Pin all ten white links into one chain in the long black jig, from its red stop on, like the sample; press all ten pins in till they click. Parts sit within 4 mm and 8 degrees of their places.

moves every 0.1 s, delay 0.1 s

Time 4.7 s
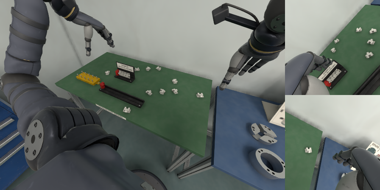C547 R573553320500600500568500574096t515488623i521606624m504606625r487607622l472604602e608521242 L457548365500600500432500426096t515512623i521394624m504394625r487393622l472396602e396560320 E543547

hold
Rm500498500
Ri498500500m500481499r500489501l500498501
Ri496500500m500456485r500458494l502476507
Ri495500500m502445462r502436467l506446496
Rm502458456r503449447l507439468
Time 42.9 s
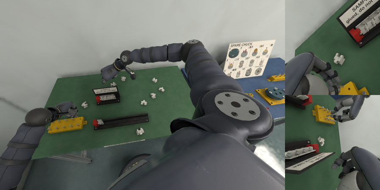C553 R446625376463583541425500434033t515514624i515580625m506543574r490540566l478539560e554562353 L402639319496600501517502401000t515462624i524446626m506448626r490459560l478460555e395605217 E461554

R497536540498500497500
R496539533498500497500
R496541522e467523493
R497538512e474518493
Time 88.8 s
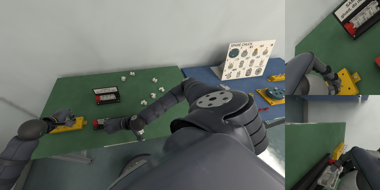C553 R455649310456565562418500442024t514519625i515574626m507544574r490540566l478539560e561598336 L404640308495600501516502401000t515461625i524449626m507445626r490459559l479459553e392603206 E461554

R504490499t500494500i500506500 L500499499
R507479500500501500500
R508468507500503499500e505482511
R508461517499504499500e506473515
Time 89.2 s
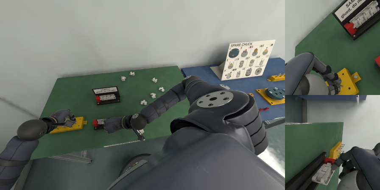C553 R457643310457565563418500443032t514514625i515580626m507544574r490540566l478539560e562596337 L404639308495600501516502401000t515461625i524449626m507445626r490459559l479459553e392603206 E461554

R505462530498506499500
R503468542497508498500
R506473547497510498500
R511475548496511498500
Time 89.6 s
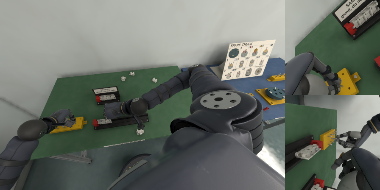C553 R459628325464568564412500452033t514514625i515580626m507544574r490540566l478539560e566584344 L404639308495600501516502401000t515461625i524449626m507445626r490459559l479459553e392603206 E461554

R514479548496512498500
R514482550496513498500
R510487552496513498500
R507491554495513499500
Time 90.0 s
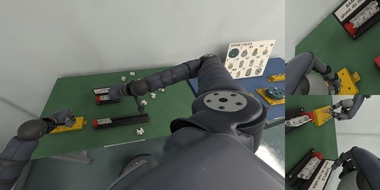C553 R465620346478573565405500468033t514514625i515580626m507544574r490540566l478539560e573572345 L404639308495600501516502401000t515461625i524449626m507445626r490459559l479459553e391603206 E461554

R506494555495512499500e504485502
R507497554496512499500e499487503
R507500555496513499500
R507503555496513500500
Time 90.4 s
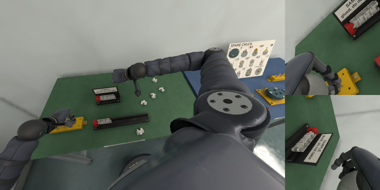C553 R469618369491577563401500486033t514514625i515580626m507544574r490540566l479539560e575566346 L404639308495600501516502401000t515461625i524449626m507445626r490459559l479459553e391603206 E461554

R506506554496512500500
R506510554496512500500
R506514553496512500500
R507518552496511500500
